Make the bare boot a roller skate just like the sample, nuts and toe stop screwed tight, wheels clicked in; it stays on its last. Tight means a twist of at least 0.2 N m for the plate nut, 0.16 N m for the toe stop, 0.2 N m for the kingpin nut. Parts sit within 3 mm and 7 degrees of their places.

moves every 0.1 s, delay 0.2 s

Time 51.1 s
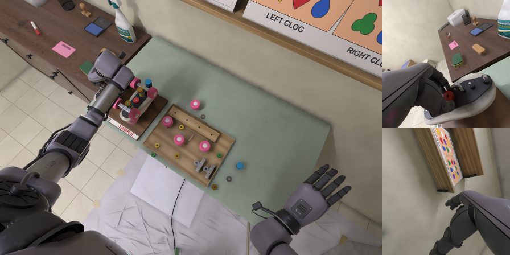C569 R594644258582544536518420557096t515488623i526605624m505606625r484606622l460602603e514648152 L408683375500600500591500459023t515474625i522435625m505436626r489460566l473463560e411637284 E533569

L500500500500503500500i499506500m500501500
L501501500500518500500t500493499i500501500m500502499
L501501499500534501500t501486497i500503498m500505497r500499498l500500498
L500500498500541501500t501481495i500506497m500509496r500500497
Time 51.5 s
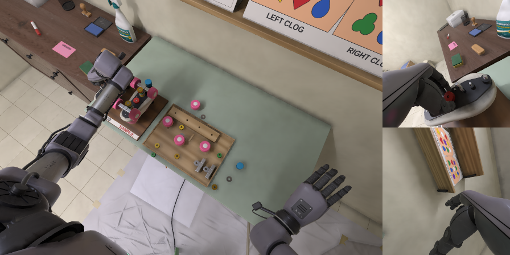C569 R594644259582544536518420557096t515488623i526605624m505606625r484606622l460602603e515648152 L408683375500600500585500448021t515475625i522439626m505438626r489460566l473463560e408637282 E533569

L500500499500543500500t500481495i499508497m500509496l500500497
L500500500500543499500i499509497m500510496r500500497
L500499500500540499500r500500497l500500498
L500499499501524499500l500500498
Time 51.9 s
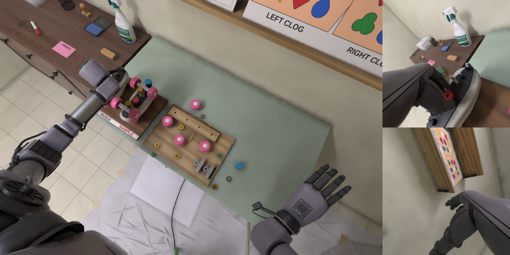C569 R594644258582544536518420557096t515488623i526605624m505606625r484606622l460602603e515648152 L408684375499600500538500407018t516472625i522439625m505439626r489460563l473463557e389629274 E533569

L500499500501509499500r500500497l500500498
Lt499486496i499507498m500509496l500500498
Lt499488497i500505499m500508497r500499497l500499498
Lt500491498i500504499m500506498
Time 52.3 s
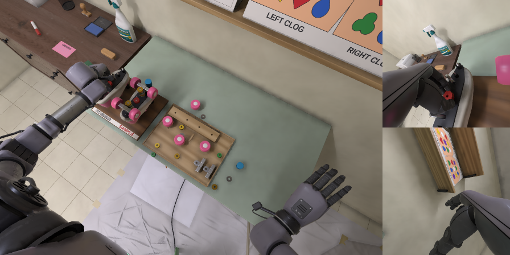C569 R594644258582544536518420557096t515488623i526605624m505606625r484606622l460602603e515648152 L408683374500600501516501401018t516472625i522439625m505438626r489460559l473463554e382624273 E533569

L500499500500499500500t500497499i500501499m500502499r500500501l500500501
L500498500500497500500t501500500i500500499m500500499
L500497500500492500500t500501500i500499500m500499500
L500496501500484500500
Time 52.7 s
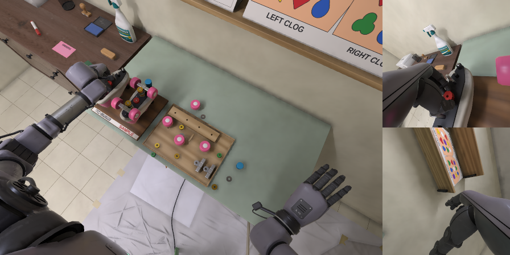C569 R594644258582544536518420557096t515488623i526605624m505606625r484606622l460602603e514648152 L408683374500600501519501402021t516473625i522438625m505437626r489460559l473462554e383624273 E533569

L499499501500467500500i500499500m500499500
L499502501500452500500t500502500i500497500m500497500
L500503500500446500500t500505499i501493500m500492499r500500502l500500501
L500503500499448500500r500500504l500500503
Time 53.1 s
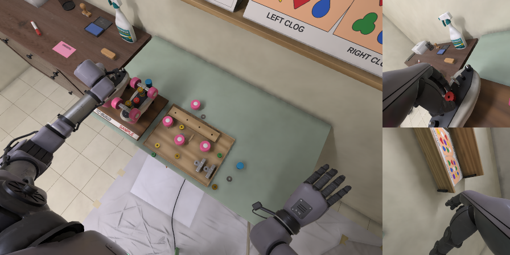C569 R594644258582544536518420557096t515488623i526605624m505606625r484606622l460602603e514648152 L407683375500600501561500421025t515475625i522436625m505436626r489460559l473462555e395633276 E533569

L501502500499468501500t500502499m500496499r500500505l500500504
L501501500499488502500t500499500m500499500r500500504
Li500499500l500500502
L500500500500500500500r500500502
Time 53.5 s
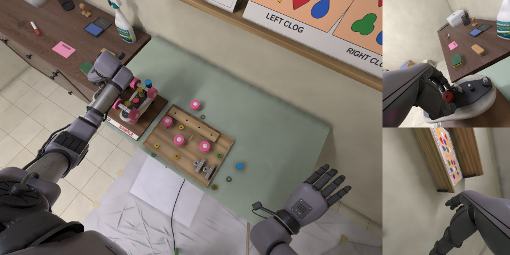C569 R593644258582544536518420557096t515488623i526605624m505606625r484606622l460602603e514648152 L408683375500600500591500460034t515479624i523430625m505429625r489460564l473462558e411637284 E533569

L500500500t500499500r500500501
hold
Lt500499500i500501500m500502500
Lt500496500i500505500m500505500
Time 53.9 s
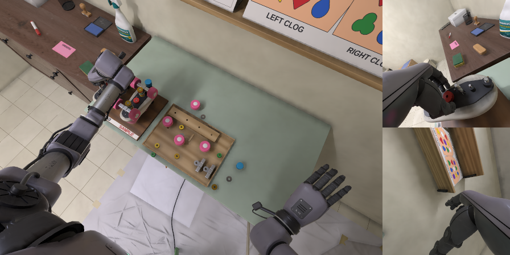C569 R593644258582544536518420557096t515488623i526605624m505606625r484606622l460602603e514648152 L407683374500600500592500460033t515477624i523430625m505429625r489460566l473462559e411637284 E533569

L499500499500503500500t500496500m500505500
L499500499500519500500t500496500i500505500m500505500
L500500500500537500500t500496500i500505500m500505500
L500500499499545500500t499501500i500505500m500505500
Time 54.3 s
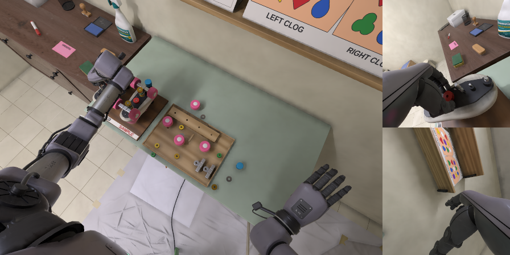C569 R594644259582544536518420557096t515488623i526605624m505606625r484606622l460602603e515648152 L407683374500600500586500449024t516474624i522434625m505434625r489460566l473462559e407637281 E533569

L501500500500547500500t499501500i500505500m500505500
L501500500500547499500t499497499i500501499m500501499
L501499500500543499500t501488498i500503499m500502499r500500498l500500499
L502499500501526499500t502482495i499507497m500504497r500500497l500500497
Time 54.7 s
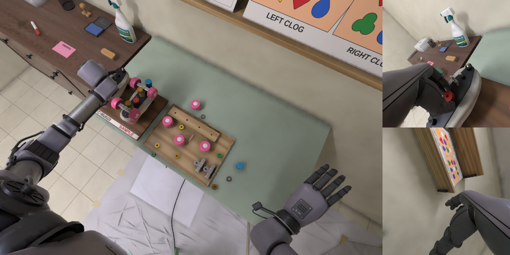C569 R593644258582544536518420557096t515488623i526605624m505606625r484606622l460602603e515648152 L407684374499600499533500406022t515475624i522438626m505439625r489460566l473462559e387628274 E533569

L502499500501510499500t502482495i499509497m500506497
L501499500t501486496r500500497
Lt501489498i499509498m500505499r500500497l500500498
Lt501492498i499507498m500504499r500500498
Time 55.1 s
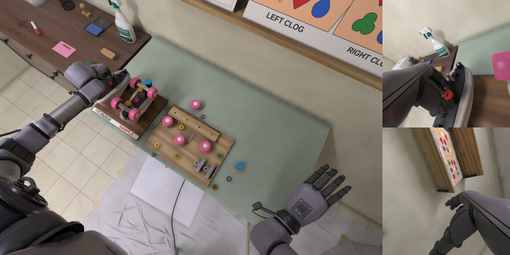C569 R594644258582544536518420557096t515488623i526605624m505606625r484606622l460602603e515648152 L408684374499600500510500401019t516471624i522436625m505439625r489460563l473462556e381623274 E533569

L500498501500499500500t500497499i500502499m500501499r500500501l500500499
L500497500500497500500t500500499i500499500m500500499r500500502l500500501
L500497500500492500500m500499500
L500497501500484500500t501500500i500499500m500499500
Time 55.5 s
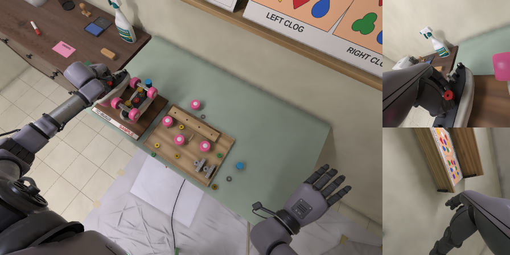C569 R594644258582544536518420557096t515488623i526605624m505606625r484606622l460602603e515648152 L408683374500600500512500401021t515473624i522436625m505438625r489460562l473462555e381623274 E533569

L500499501500468500500i500499500m500498500
L500502501500453500500t501502500i500496500m500496500
L500503501500446500500t501503500i501495500m500493500r500500501l500500501
L500503501500449501500t500503500r500500502l500500502
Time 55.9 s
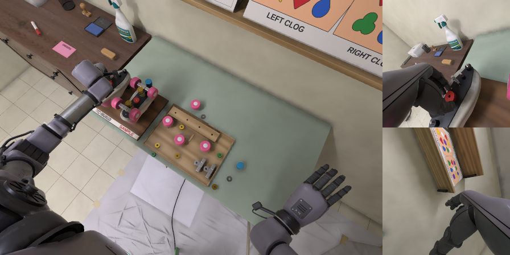C569 R593644258582544536518420557096t515488623i526605624m505606625r484606622l460602603e514648152 L407683374500600500555500417026t515475624i522434626m505436625r489460563l473462556e393632276 E533569

L501502500499467501500r500500503l500500503
Li500499500
Lt500499500
L499500499500500501500
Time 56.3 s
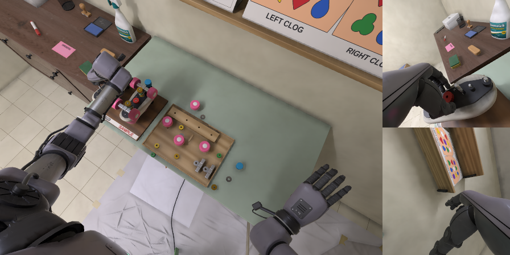C569 R593644258582544536518420557096t515488623i526605624m505606625r484606622l460602603e514648152 L408683375500600500588500453033t515478624i523430625m505430625r489460565l473462559e409637282 E533569

L500500500
hold
Lt500498500i500502500m500501501
Lt500495500i499505500m500504501
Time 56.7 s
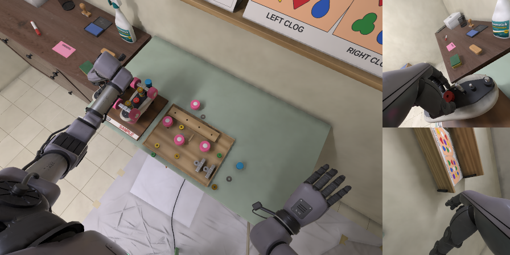C569 R594644258582544536518420557096t515488623i526605624m505606625r484606622l460602603e514648152 L408684374500600500588500453032t515477624i523430625m505430625r489460566l473462559e409637282 E533569

hold
Lt499500500i499506500m500506500
Lt500501500i499506500m500506500
Li499506500m500506500
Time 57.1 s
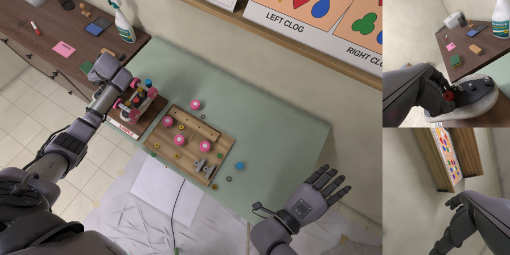C569 R594644258582544536518420557096t515488623i526605624m505606625r484606622l460602603e514648152 L408684374500600500588500453025t515475625i522435626m505434626r489460566l473462559e409637282 E533569

Li499506500m500506500
Li500501500m500506500
Lt500494499i500503499m500502499
Lt501487497i500506498m500504497r500500498l500500498
